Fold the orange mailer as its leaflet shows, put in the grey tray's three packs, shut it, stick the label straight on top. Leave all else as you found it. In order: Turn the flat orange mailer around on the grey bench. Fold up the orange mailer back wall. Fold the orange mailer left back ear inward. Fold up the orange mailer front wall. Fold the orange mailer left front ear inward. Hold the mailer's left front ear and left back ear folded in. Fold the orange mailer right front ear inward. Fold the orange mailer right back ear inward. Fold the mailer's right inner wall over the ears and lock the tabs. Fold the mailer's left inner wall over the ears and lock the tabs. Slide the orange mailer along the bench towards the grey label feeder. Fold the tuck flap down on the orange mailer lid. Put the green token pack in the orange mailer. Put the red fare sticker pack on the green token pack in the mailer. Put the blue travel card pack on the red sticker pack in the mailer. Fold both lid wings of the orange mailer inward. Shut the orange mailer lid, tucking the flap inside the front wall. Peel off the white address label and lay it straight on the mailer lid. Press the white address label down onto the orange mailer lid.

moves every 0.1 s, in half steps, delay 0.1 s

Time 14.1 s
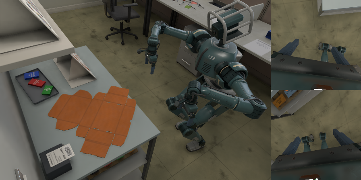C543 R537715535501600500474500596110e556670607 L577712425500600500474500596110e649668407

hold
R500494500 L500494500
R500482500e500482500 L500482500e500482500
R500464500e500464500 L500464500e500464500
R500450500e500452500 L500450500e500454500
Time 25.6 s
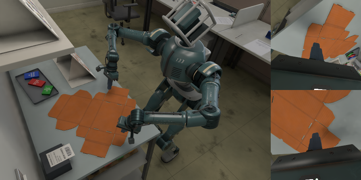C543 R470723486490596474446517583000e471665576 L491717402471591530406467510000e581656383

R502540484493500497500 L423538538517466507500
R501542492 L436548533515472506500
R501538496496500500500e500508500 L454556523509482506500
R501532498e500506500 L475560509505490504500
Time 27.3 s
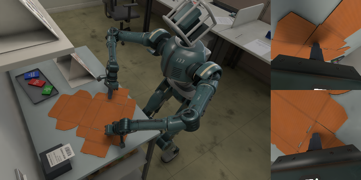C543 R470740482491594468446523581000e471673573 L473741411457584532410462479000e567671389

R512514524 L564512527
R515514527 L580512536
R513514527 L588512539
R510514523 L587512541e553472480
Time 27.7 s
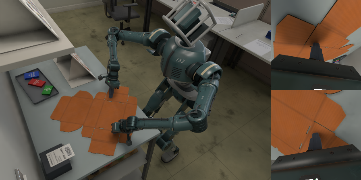C543 R472740485491594467446523581000e472673577 L483741416456584532410461479000e575666384

R508514518 L587512541
R506514513 L586512538
L580512536
R498514499 L577512534
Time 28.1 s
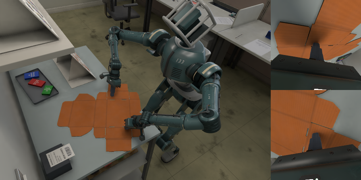C543 R474740489491594468446523581000e473673580 L500740424456584532411461479000e586661381

R496514494 L575514534e542510491
R494514487 L571516532e542516491
R491514479 L563514527
R489514472 L560514528500500494500e534514494
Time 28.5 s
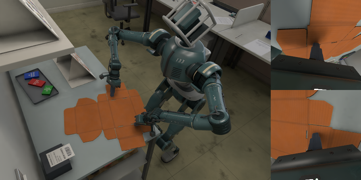C543 R473740487491594468446522581000e472673579 L513740430455584532411460479000e596661378

R487514467 L553514525e534522494
R486514464 L545514522e529524496
R488514470 L533512515e520512497
R491514475 L523512511e511504498
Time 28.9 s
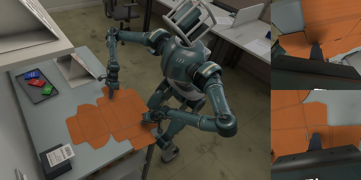C543 R471740482491595469446522581000e470673573 L523740434456584531410461479000e603664377

Le503502499
L507512503
hold
hold
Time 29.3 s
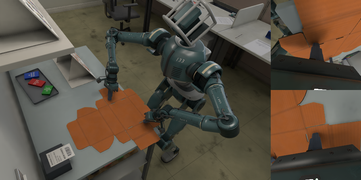C543 R470740479491595469446522581000e470673570 L526741435456584532410461479000e605664377

R501488496501500498540 L506494502
R508464497500500500540 L503478499
R538456496500502504540 L492462488
R574470497503502510540 L479456477503500499500
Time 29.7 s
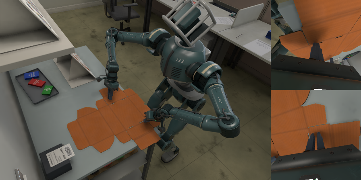C543 R471736478491595469446522581013e469672570 L526738435457585532410462479000e606663377

R595486492508502514540e488490448 L464468460515496500500
R604496493509502516540e488496427 L451482449528492500500
R605500494508502518540e491502406 L445490442534490500500
R606502492508504518540e495506386 L445492442536490501500
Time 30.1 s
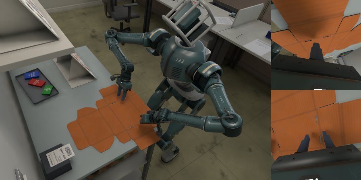C543 R491733477481595474446512583049e468670561 L518732426456580541411466471000e608662377

R605504494509504516537e507508367 L445496442536490501500
R604502493509502516500e518510361 L445492442536490501500
R595506494e525516381 L446492445534490500500
R581512495503502503500 L445492444534490500500
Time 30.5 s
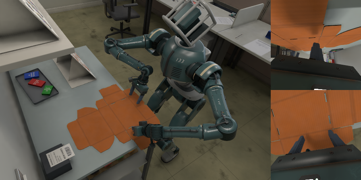C543 R513733476469593479446501584085e469671535 L507730414452567557413475457000e605669377

R550528498 L445492442534488500500
R522540500500500500500 L445492442534488500500e453550512
R506540500 L445496442534488500500e446562518
R502530501 L445502442534490500500e440560526
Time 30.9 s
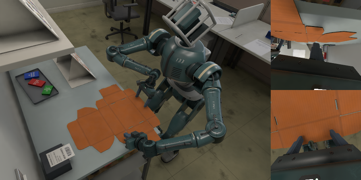C543 R522739476468593480447500585091e473677521 L496729402448552568417487446000e596678379

R500524500 L455516450530490501500e439560530
R500520500 L464530465525490501500e445556532
R500514500 L478540479517494500500e457548533
L484538492e468534526
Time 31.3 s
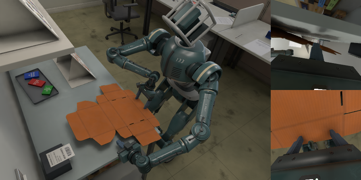C543 R522744476468593479447501585090e474680521 L487733393443537573421499439000e584691385

L482524512e484526519
L476510534500498500500e496520511
L468500550e496518511
L463500556
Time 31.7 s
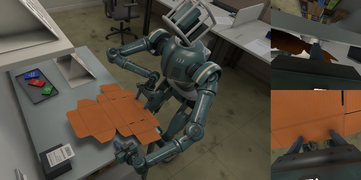C543 R522744476468593479447501585090e474680521 L483737397442535574421500438000e579697389

L466500555
R499500502 L471500547
R498484499499500504500 L483500526
R493464497496500509500 L494500510
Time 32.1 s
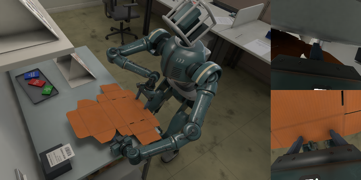C543 R522743476468593479447501585091e474680521 L476737408442535573421500438000e577699391

R476450484492500514500
R461444474490500515500
R443452465489500517500
R431464458488500521500e492462514
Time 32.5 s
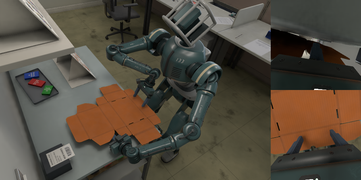C543 R517733472460588474447501585091e473674521 L476737408442536573421500438000e577699392

R424480453488500521500e492466516
R426494454488500519500
R437516463489500517500
R453534473492500516500
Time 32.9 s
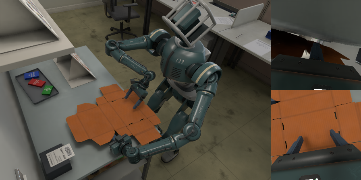C543 R501730462448579467447500585091e471668524 L476737408442536573422500438000e577700391

R476540484494500509500
R493534495
R500530500
R501530503e501508496
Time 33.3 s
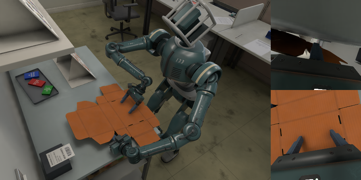C543 R497737459443574464447501585090e472672524 L476737408442536573421500438000e577700391

R504530501e502508494
R504528501503498499500
R506526502
hold
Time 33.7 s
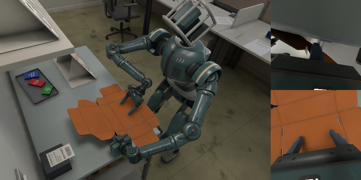C543 R496740459441573464448500585090e472674523 L476738409442536573421500438000e577699392

hold
L500472500500506500500
L506448502500510500500
L517436511500514500500
